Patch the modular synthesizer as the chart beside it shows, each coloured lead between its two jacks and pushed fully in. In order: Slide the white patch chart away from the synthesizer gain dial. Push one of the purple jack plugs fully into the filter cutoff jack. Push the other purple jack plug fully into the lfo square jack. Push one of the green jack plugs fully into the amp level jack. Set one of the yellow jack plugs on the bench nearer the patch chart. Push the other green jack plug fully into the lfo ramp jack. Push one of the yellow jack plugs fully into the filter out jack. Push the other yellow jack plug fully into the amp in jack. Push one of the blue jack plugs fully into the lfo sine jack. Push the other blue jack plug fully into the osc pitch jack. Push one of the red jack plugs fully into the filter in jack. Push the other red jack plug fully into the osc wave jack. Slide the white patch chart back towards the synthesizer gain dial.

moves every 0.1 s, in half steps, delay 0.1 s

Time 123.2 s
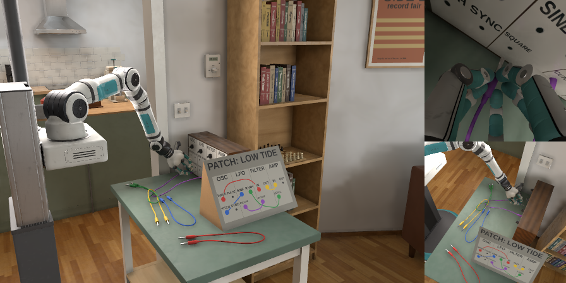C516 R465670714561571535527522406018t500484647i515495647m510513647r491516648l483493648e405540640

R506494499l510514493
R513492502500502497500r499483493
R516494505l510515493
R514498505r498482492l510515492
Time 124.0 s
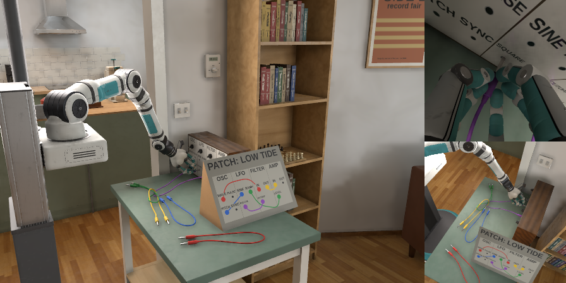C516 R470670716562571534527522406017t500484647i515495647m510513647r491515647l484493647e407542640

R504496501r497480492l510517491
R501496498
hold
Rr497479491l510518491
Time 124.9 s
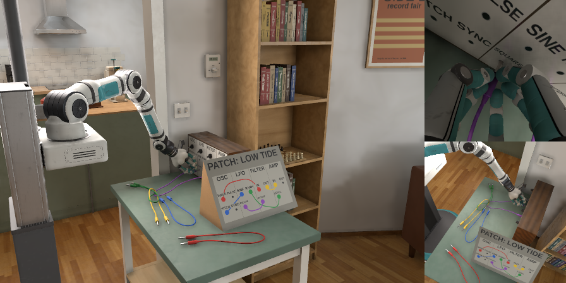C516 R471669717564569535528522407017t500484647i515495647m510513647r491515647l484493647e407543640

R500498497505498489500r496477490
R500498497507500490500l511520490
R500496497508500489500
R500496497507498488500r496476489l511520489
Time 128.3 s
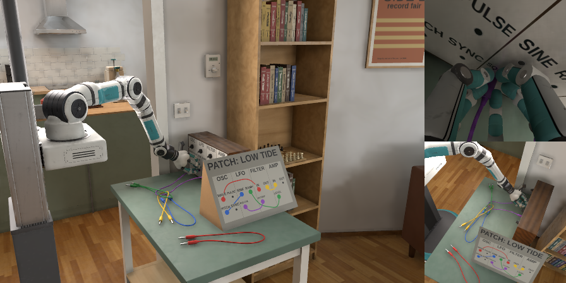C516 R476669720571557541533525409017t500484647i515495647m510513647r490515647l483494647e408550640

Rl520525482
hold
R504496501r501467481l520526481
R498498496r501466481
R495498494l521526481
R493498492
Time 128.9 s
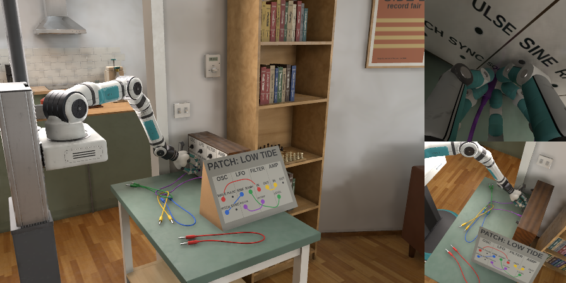C516 R475669720571557541533525409017t500484647i515495647m510513647r491515647l484494647e407550641

R493498492
Rr499467481l520528480
hold
Rr499467480
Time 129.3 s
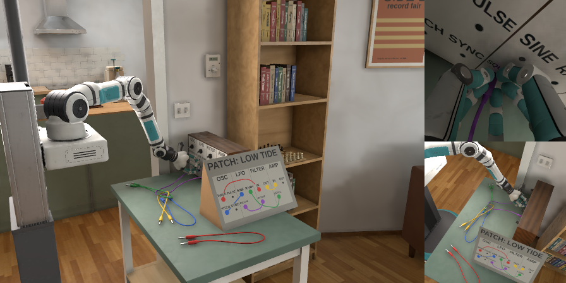C516 R475669719572556541533525409016t500484647i515495647m510513647r492514647l485493647e407549641

Rt500502500r497485493l507515492
Rr496505500l494498500
hold
R494498495r496505500l494498500
Rr495504500l494499500
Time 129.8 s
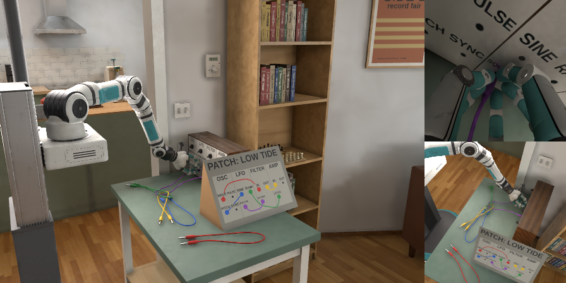C516 R474669719572556541533525409018t500486647i515495647m510513647r489517647l481491647e407549641

Rr495504499l494499500
Rr495504500l497499501
Rr498503501l500500501
Rr500501501l500501500
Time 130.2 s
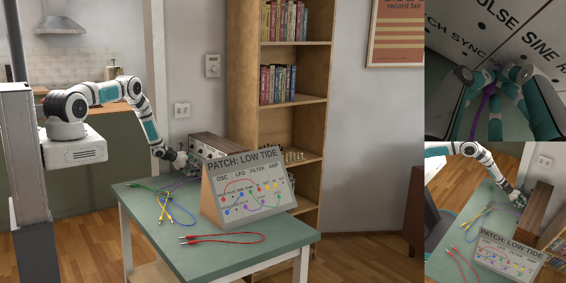C516 R474669719572556541533525409022t500486647i515495647m510513647r484522646l475490647e407549641

Rr501499500
hold
Rl499501500
Rl499501500
R498494496500498500500
R488484496497492498500
R479474495494484495500
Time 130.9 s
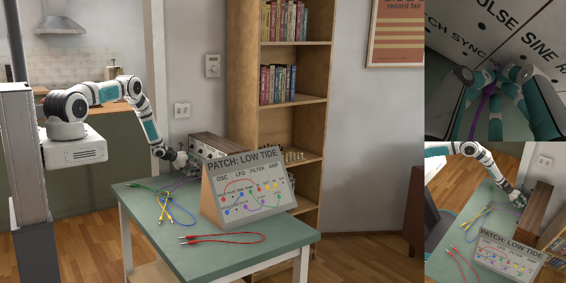C516 R474669719571556542534525409022t500486647i515495647m510513647r485522647l475492647e407549641

R469466495492474494500
R463462493491468496500
R460466490492466497500
R459472488492466497500
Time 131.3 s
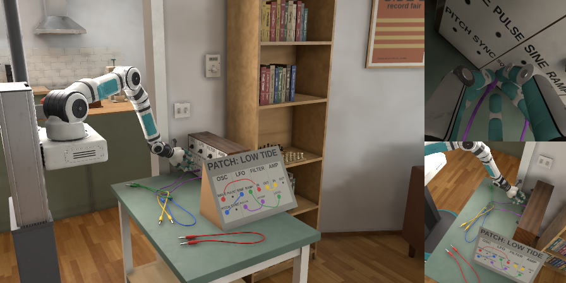C516 R466662718564556552553517417022t500486647i515495647m510513647r485522647l475492647e406539639

R459482485494466498500
R459488485494466501500
R461494482494464501500
R464498478497464500500
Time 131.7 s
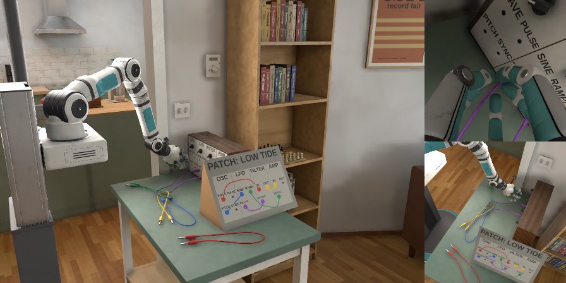C516 R457659716549559564572513432022t500486647i515495647m510513647r485522647l475492647e407530637

R462502477496464502500
R461502479496464502500
R464502478496464502500
R463504476498464503500
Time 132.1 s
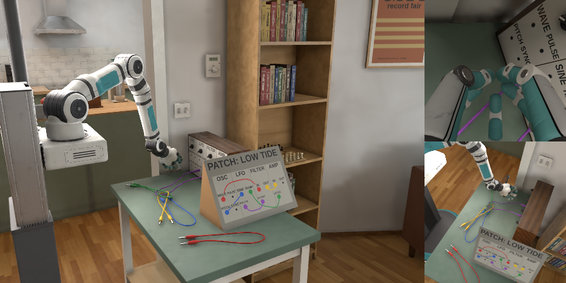C516 R448660712530561573588512454022t500486647i515495647m510513647r485522647l475492647e411526633

R463502476498464503500
R465502477498464503500
R465502477496464502500
R465502477495464504500
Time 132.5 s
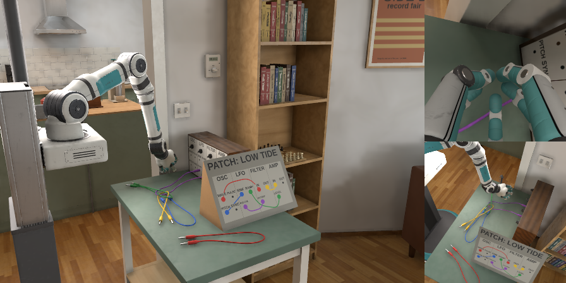C516 R439661707509563577597512478022t500486647i515495647m510513647r485522647l475492647e415525630

R465502477496464505500
R464502474498464503500
R464502474498464503500
R463502476496464505500
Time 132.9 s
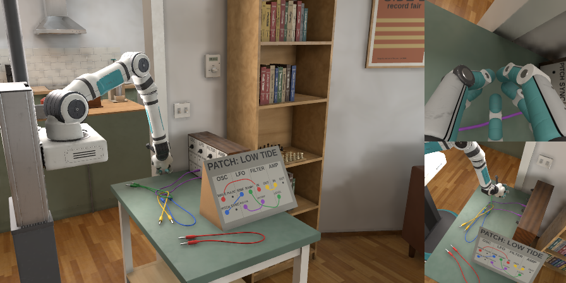C516 R431662701487566574599514505022t500486647i515495647m510513647r485522647l475492647e419524627

R464502474495464504500
R464502474496464502500
R464502474496466502500
R464502474495466504500
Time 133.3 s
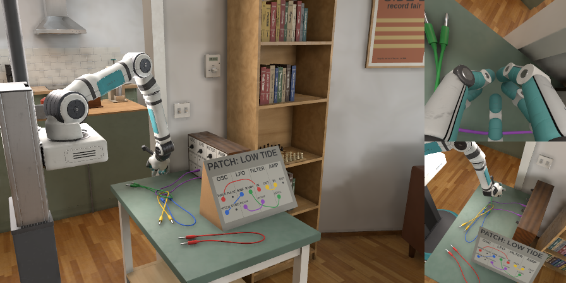C516 R422663696467568566594516530022t500486647i515495647m510513647r485522647l475492647e421525626

R466500475495464504500
R466500475495464504500
R469500478495468504500
R474500481496472502500
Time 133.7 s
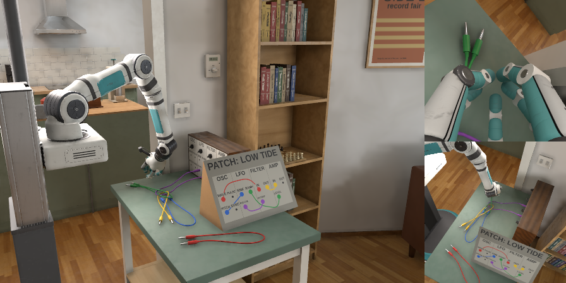C516 R415663690450569552583520553022t500486647i515495647m510513647r485522647l475492647e422526626

R479500482496478502500
R485500487497486500500
R490498493499492502500
hold
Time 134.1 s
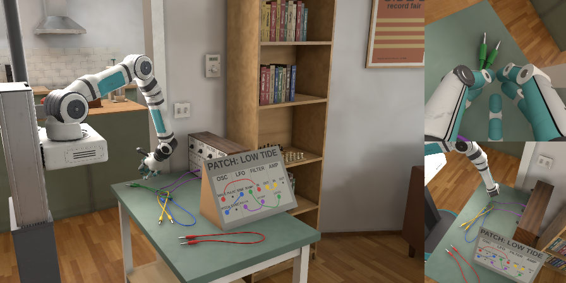C516 R411664687443570543574522563022t500486647i515495647m510513647r485522647l475492647e422527627

R500498497
hold
R497498500
R481504513
R464512526
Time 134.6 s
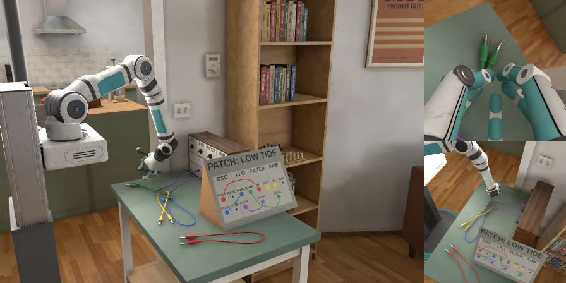C516 R410664687442569542574523564022t500486647i515495647m510513647r485522647l475492647e422527627

R449520539
R440524545501502498500
R437530546
R442532542
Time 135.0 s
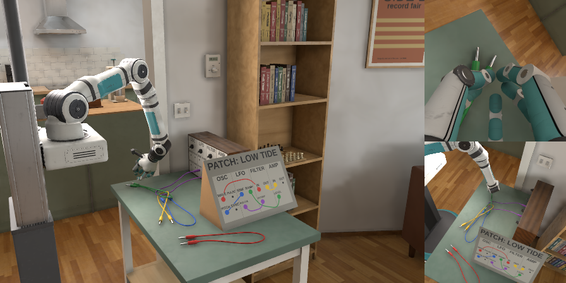C516 R398669697443570543574522563022t500486647i515495647m510513647r485522647l475492647e413533635

R454532533
R465530524
R478526516
R487522508
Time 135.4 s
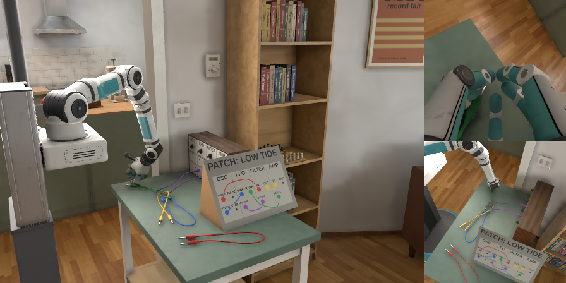C516 R389676704443570543574522563022t500486647i515495647m510513647r485522647l475492647e408539639

R492518501l497500500
R494518498502502501500l490499503
R501514491l486500505
R510510483l484502505
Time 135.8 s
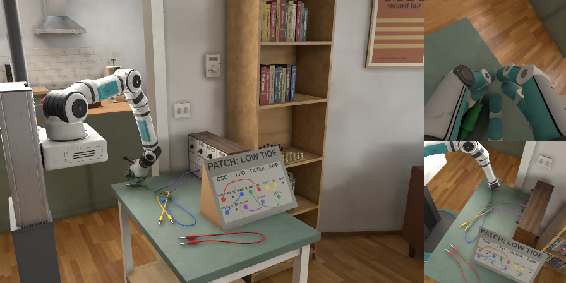C516 R388679706443570543575522563022t500486647i515495647m510513647r485522647l485493643e407543640

R517508477l483505505
R523508472l483505505
R526508472l483505505
R526508472l483505505
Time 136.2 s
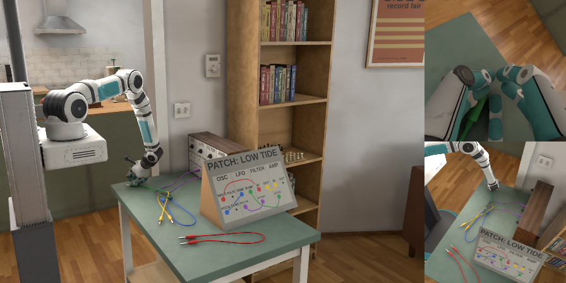C516 R391679703443570543575523562022t500486647i515495647m510513647r485522647l487494642e410542639

R522508474l483505505
R518508476l483505505
Rl484504506
R503504492r498499500l486500506
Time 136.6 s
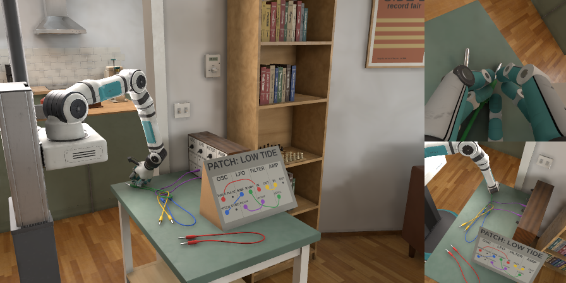C516 R396680699443570543575522563022t500486647i515495647m510513647r486522647l485498642e413542637

R501500496r495497501l487495505
Rr492496501l489491504
Rr491496500l491488503
Rr491497500l492487502
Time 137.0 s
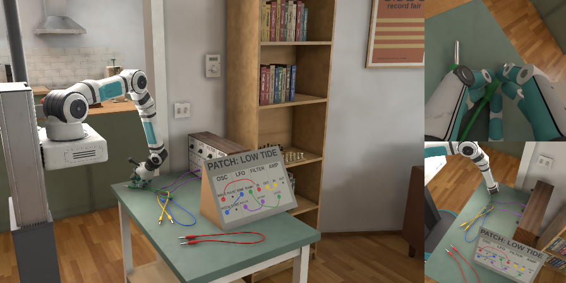C516 R397680699443569544575522563021t500486647i515495647m510513647r485521647l477495647e414543636

Rr492500500l492490501
Rr494504502l493496501
Rr496508503l494505501
Rr498512504l497510500
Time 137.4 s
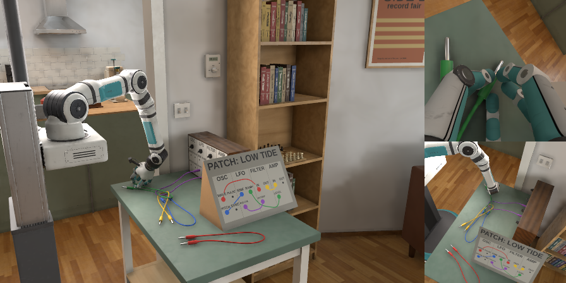C516 R397680699443569544575522563021t500486647i515495647m510513647r482517645l473483647e414543636

Rr501513504l500511500
Rr502514504l503512500
hold
hold
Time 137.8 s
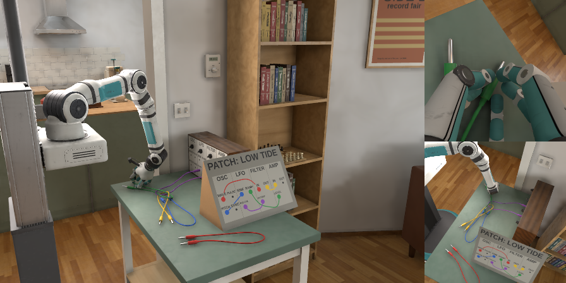C516 R396680698443569544575522563023t500486647i515495647m510513647r487525647l476493646e414543636

Rr494491498l496494501
Rr495490497l494490501
Rr495489497l496488500
Rr494491497l494490500
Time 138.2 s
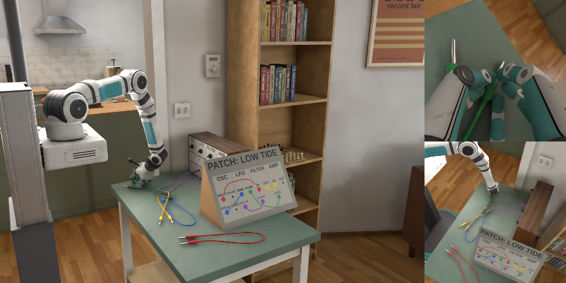C516 R397680699443569544575522563021t500486647i515495647m510513647r487522646l477492646e414543636

Rr493495500l493495501
R499500494500500500500r493500502l493503502
R499500494
hold
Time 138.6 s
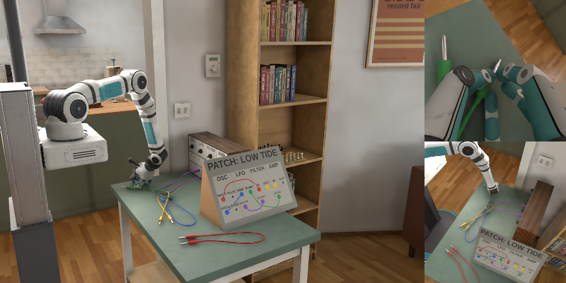C516 R397680699443569544575522563019t500486647i515495647m510513647r483514644l474484646e414543637

Rr504512503l503512501
Rr502515504
Rr501517504l503512501
Rr498515503l500511500
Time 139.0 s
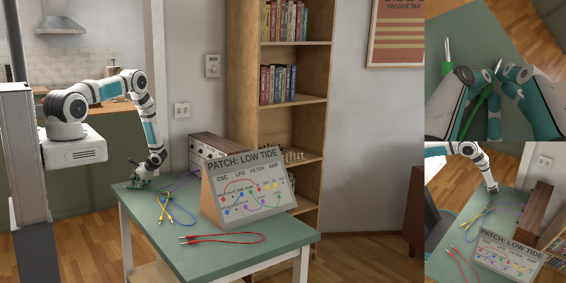C516 R396680698443570544575522563021t500486647i515495647m510513647r487521646l477492646e414543636

Rr494510503l496506501
Rr490504503l492500501
hold
hold
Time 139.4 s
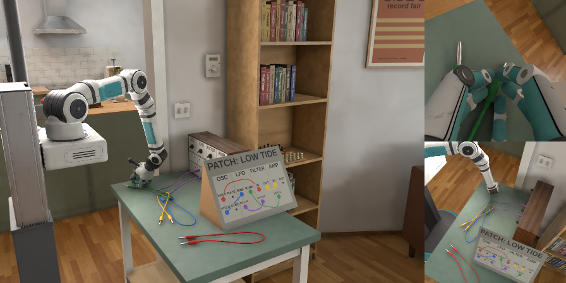C516 R396680698443570544575522563024t500486647i515495647m510513647r489528647l478499646e414543636

R501504496500504500500t500498500r498492500l505496501
R501506496500508500500r500490500l505496501
R498506496499510502500r502488500
R497506498500510500500r500493500l505500500
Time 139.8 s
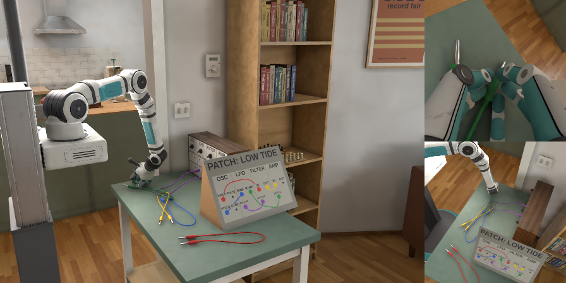C516 R397681699444570546577521561021t500485647i515495647m510513647r489522647l480495647e414542636

R498504499500508500500r501492500
R498504499l503503500
Rr499493500l502504500
Rr497493499l501505500
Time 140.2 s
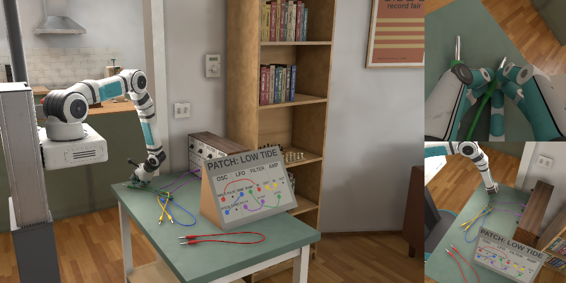C516 R397682699447570548580522556017t500484647i515495647m510513647r493516647l485492647e413543637

hold
Rl501506499
Rr495493498l500507499
Rl500508499
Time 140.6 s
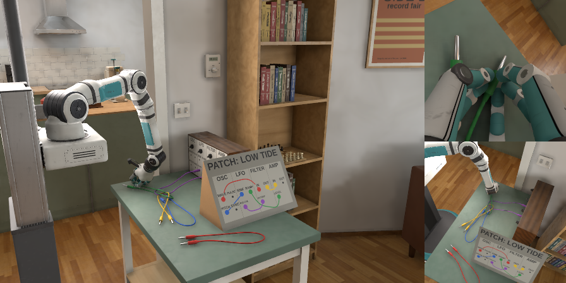C516 R397682699447570548580522556016t500484647i515495647m510513647r494515647l486491647e413543637

Rr494492498
R500494497500502500500r494492498l500509499
R504486495502508501500r493491498l500510499
R506480495502512501500
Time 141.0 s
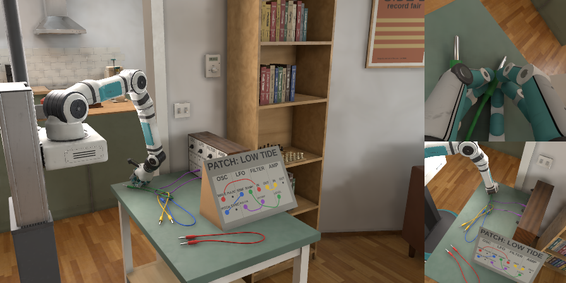C516 R397681699447570548580522556017t500484647i515495647m510513647r492515647l485492648e413542637

R514474495502516501500l502511497
R521468491502522501500r497489496l504511496
R531466485502528501500
R541466481502534501500r498488496l506511495
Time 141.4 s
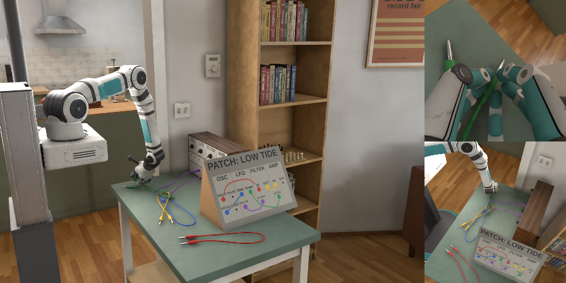C516 R400676698453569555586522546018t500484647i515495647m510513647r489516648l481493649e414537635

R551470478502536501500r498487495
R557474477500536500500l506512494
R558478475500538500500r499486495l507512494
R561480475501538498500r499486495
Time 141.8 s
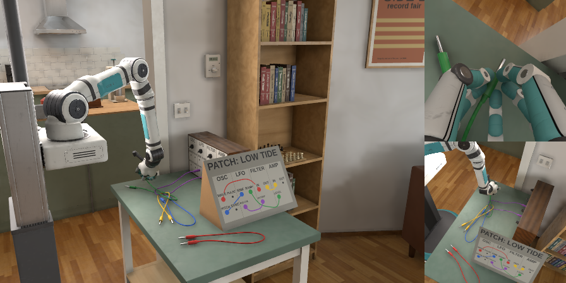C516 R411670695468568566595523522018t500484647i515495647m510513647r489516648l482493648e417529631

R562480473501536498500r499485494l508513494
R563482472501538498500
R564484473501538498500r499484494l509514494
R564484473500538497500
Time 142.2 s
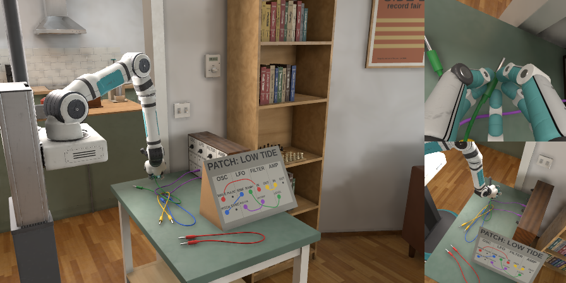C516 R426666689489568573597522494018t500484647i515495647m510513647r490516648l482493647e420524626

R564484473498536499500r500484493l509514493
R564484473501538498500r500483493l510515493
R566488471501538498500
R564490473500538497500r499482493l510515493
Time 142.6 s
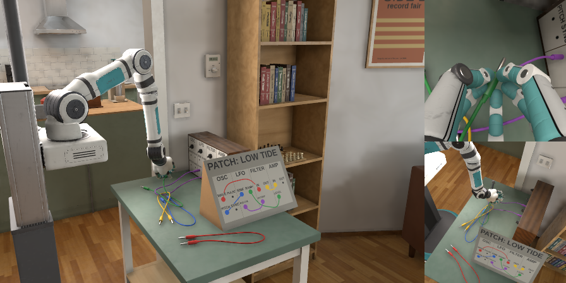C516 R441663684510568573592522467018t500484647i515495647m510513647r490516647l483493647e423521623

R564490473498538499500r499482492l510515492
R564492473498538499500r499481492l509516492
R564494473500538497500l509516492
R563498474498538499500r498481492l509517492
